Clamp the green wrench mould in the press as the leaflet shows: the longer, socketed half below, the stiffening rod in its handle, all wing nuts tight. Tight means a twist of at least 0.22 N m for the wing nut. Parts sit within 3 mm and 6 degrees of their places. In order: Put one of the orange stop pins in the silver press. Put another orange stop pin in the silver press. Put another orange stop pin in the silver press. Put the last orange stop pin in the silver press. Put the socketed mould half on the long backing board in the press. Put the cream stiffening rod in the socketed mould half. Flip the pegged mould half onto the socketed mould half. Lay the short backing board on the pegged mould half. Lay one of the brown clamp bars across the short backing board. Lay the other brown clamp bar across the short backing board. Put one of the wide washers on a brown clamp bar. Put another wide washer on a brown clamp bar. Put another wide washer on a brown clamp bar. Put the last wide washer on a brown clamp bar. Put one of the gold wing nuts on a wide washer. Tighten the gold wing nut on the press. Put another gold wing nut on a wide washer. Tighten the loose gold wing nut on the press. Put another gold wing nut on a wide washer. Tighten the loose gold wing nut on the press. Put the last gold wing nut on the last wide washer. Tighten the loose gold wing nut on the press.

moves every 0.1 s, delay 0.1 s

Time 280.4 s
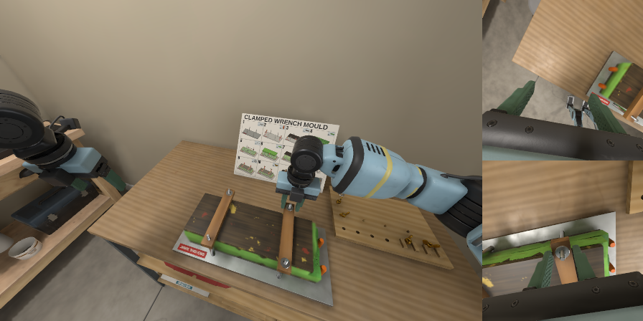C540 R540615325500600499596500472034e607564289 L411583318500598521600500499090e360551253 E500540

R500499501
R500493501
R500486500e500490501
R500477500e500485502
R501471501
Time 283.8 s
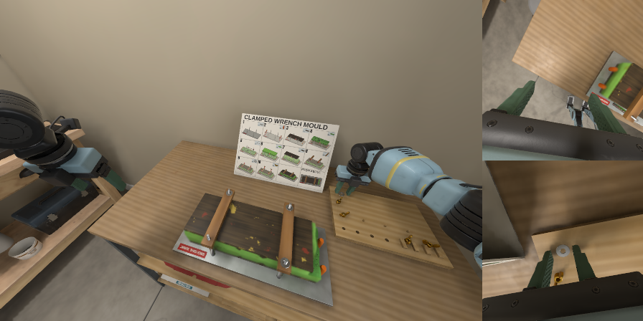C540 R610641360500600500596500472034e611570285 L411583318500598521600500499090e360551253 E500540

hold
R500503500500500500466
hold
hold
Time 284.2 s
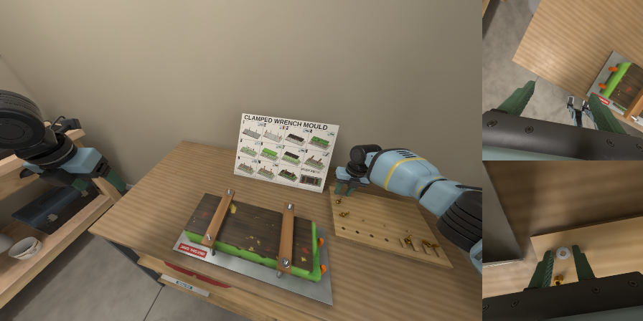C540 R610642361499600500596501472026e610570285 L411583318500598521600500499090e360551254 E500540

hold
hold
hold
R502496499
R501488499
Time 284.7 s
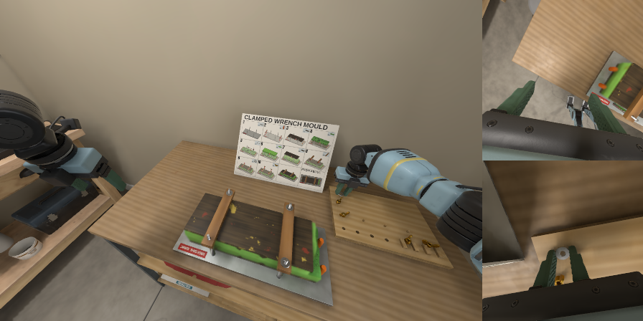C540 R610642361500600500596500472023e610570285 L411583318500598521600500499090e360551254 E500540

R496474499
R491464496
R483456493
R476451490
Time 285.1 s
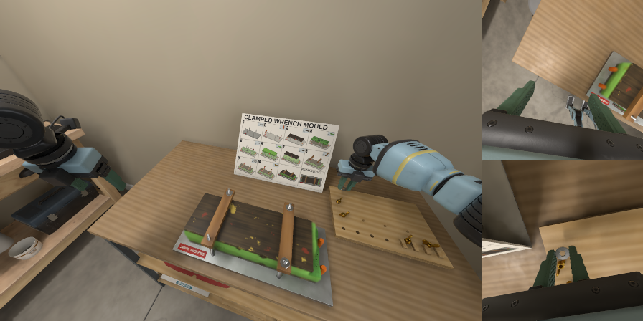C540 R607630359500600500596500472023e614566283 L411583318500598521600500499090e360551253 E500540

R472450487e511478494
R469451486
R464455484
R459463481
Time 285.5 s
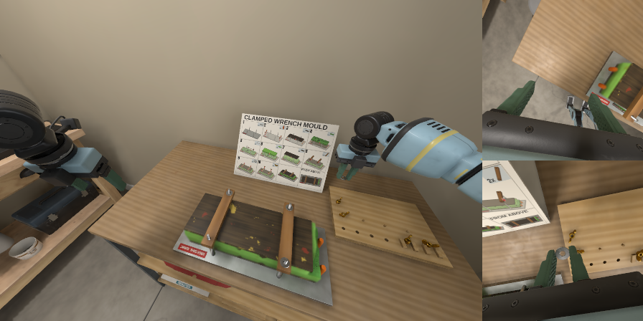C540 R594608354500600501596500472023e619558281 L411583318500598521600500499090e360551254 E500540

R453472478
R449481477e494493506
R445490475e491496509
R444496475e487500511
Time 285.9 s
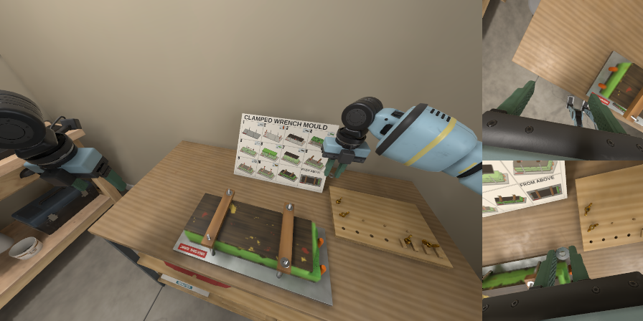C540 R574597344501600501596500472023e619554282 L411583318500598521600500499090e360551254 E500540

R445500475e484503513
R445499475e481502515
R445501474e477503517
R445500476e473501517
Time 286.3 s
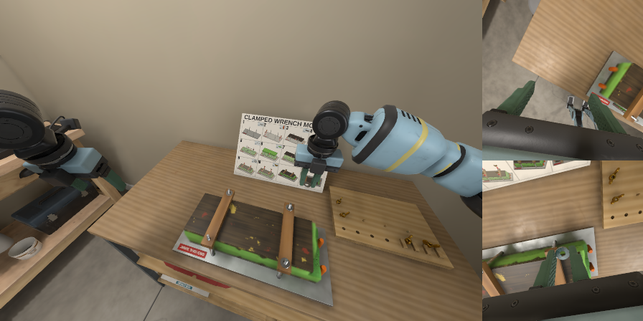C540 R549597333501600500596499472023e612554287 L411583318500598521600500499090e360551253 E500540

R444500475
R445500475
R446501475
R446500476
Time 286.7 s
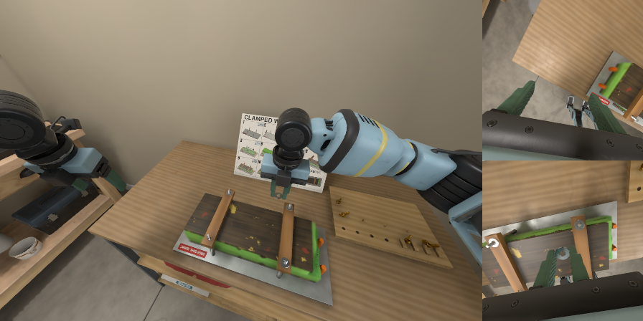C540 R525597322501600500596499472023e598555296 L411583318500598521600500499090e360551254 E500540

R446501476e457499514
R446501475e455498512
R446502475e453499509
R446503475
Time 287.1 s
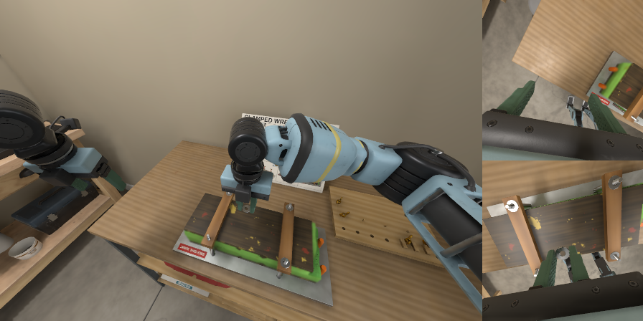C540 R501597311501600500596499472023e578554302 L411583318500598521600500499090e360551253 E500540

R451504478
R458504481
R471503487501500501500
R483502492
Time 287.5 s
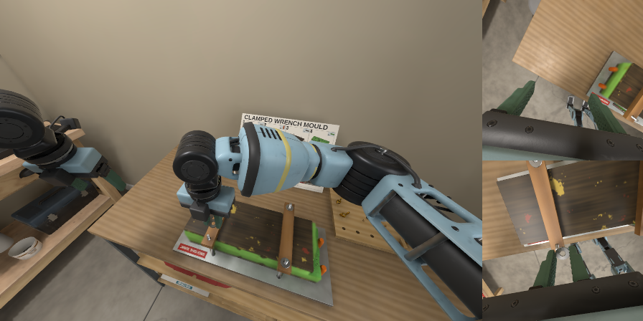C540 R480599302501600500596499472023e558555303 L411583318500598521600500499090e360551253 E500540

R493501496
R498500499
hold
hold
R500507500
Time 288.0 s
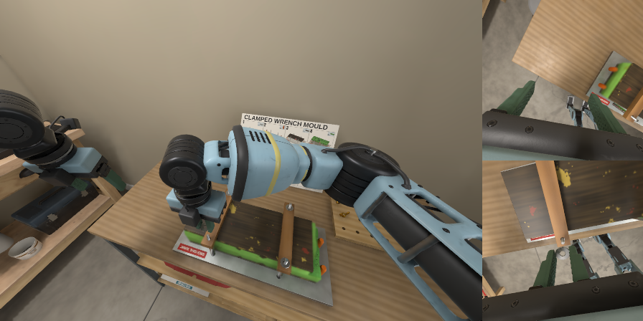C540 R477599301500600500596500472023e553555303 L411583318500598521600500499090e360551253 E500540

R500515500
R500521500
R500523500
R500518500
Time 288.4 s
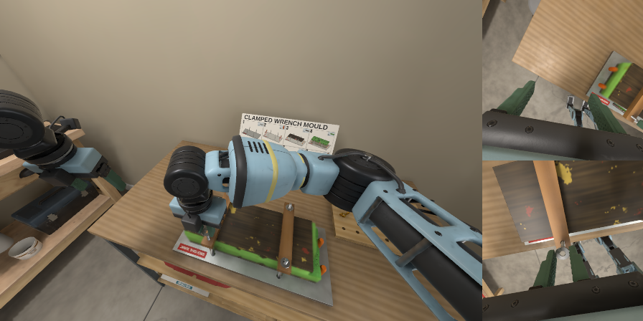C540 R477606301500600500596500472023e554558303 L411583318500598521600500499090e360551253 E500540

R500511500
R500507500
R500506500
hold
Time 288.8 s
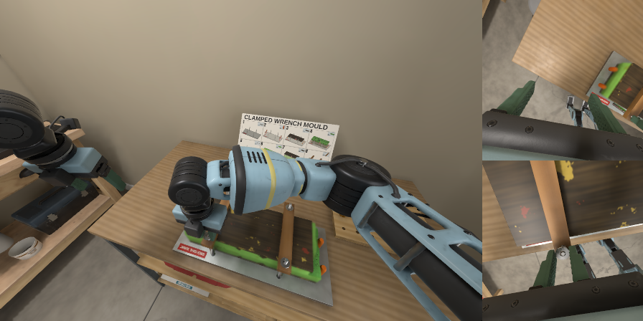C540 R477611301500600500596500472023e554562302 L411583318500598521600500499090e360551253 E500540

R500501500
hold
hold
R500504500
R500508500
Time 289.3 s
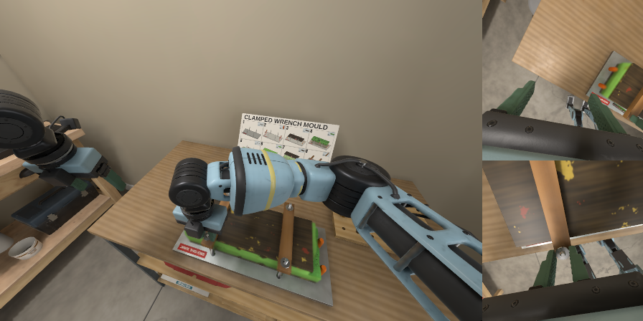C540 R477612301500600501596500472023e554562302 L411583318500598521600500499090e360551253 E500540

R500510500
R500509500500500500512e501501500
R500505500
hold
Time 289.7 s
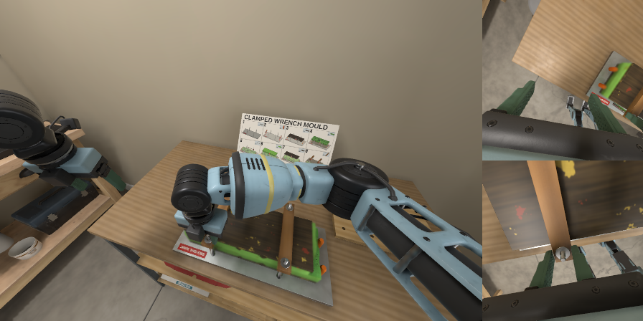C540 R477615301500600500596500472035e554564302 L411583318500598521600500499090e360551253 E500540

hold
R500499500
R500493500
R500485500
R500475500
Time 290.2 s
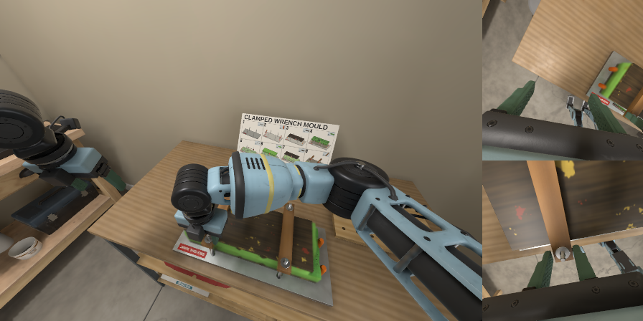C540 R477615301500600500596500472035e554563302 L411583318500598521600500499090e360551253 E500540

R502469500500501500494
R513474501
R526484502499502500500
R541491503499504500500
